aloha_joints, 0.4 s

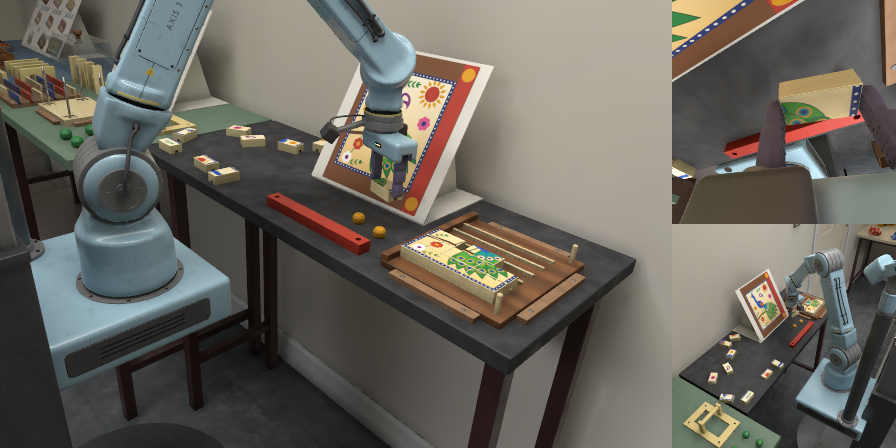R joints 17 20 -11 117 -8 51 -30, 440 -184 83, 0 0 -100, -25 -97 0, 55. Torso joints 424. Base. Camera -249 -792 443, 63 64 -45, 73 -68 4
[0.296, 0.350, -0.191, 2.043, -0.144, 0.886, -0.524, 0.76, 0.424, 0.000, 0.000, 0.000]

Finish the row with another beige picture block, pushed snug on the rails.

[0.539, 0.472, -0.191, 1.836, -0.149, 0.983, -0.962, 0.63, 0.425, 0.000, 0.000, 0.000]
